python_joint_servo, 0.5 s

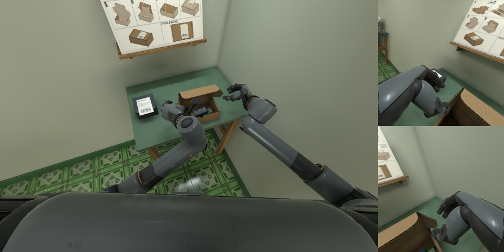R joints 6 49 -32 116 -1 -39 113, 604 -174 973, 46 64 -62, 84 -54 7, 36, tips 16 21 123, 26 73 124, 6 73 125, -13 40 66. L joints 7 10 -50 108 -52 -94 141, 521 76 972, 80 -14 -59, -19 -98 -3, 36, tips 16 -20 124, 26 -73 125, 6 -73 124, -13 -40 67. Torso joints 706. Base. Head 2 58. Camera 119 2 1446, 53 2 -85, 3 -100 0
right.servo_j([0.110, 0.853, -0.561, 2.017, -0.011, -0.685, 1.968])
right.gripper.move(0.036)
right.move_thumb(0.016, 0.021, 0.123)
right.move_index(0.026, 0.073, 0.124)
right.move_middle(0.006, 0.073, 0.125)
right.move_ring(-0.013, 0.040, 0.066)
left.servo_j([0.116, 0.174, -0.880, 1.880, -0.905, -1.642, 2.467])
left.gripper.move(0.036)
left.move_thumb(0.016, -0.020, 0.124)
left.move_index(0.026, -0.073, 0.125)
left.move_middle(0.006, -0.073, 0.124)
left.move_ring(-0.013, -0.040, 0.067)
torso.move(0.706)
base.move(0.000, 0.000, 0.000)
head.move(0.032, 1.016)

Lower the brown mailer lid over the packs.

right.servo_j([0.122, 0.738, -0.546, 1.948, -0.084, -0.703, 2.025])
right.move_thumb(0.016, 0.020, 0.123)
right.move_index(0.025, 0.073, 0.124)
left.servo_j([0.133, 0.156, -0.880, 1.844, -0.906, -1.649, 2.489])
head.move(0.030, 1.015)
